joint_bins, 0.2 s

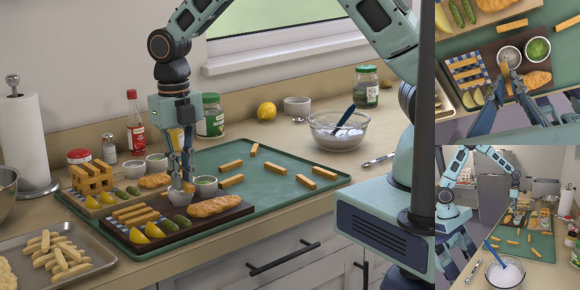R joints -53 30 -19 103 12 50 26, 410 303 90, 0 -1 -100, 6 -100 1, 15. Torso joints 409. Base. Camera -625 803 541, 82 -47 -32, -51 -86 -6

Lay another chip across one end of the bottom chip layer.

119 146 124 101 135 138 131 25 128 128 128 128
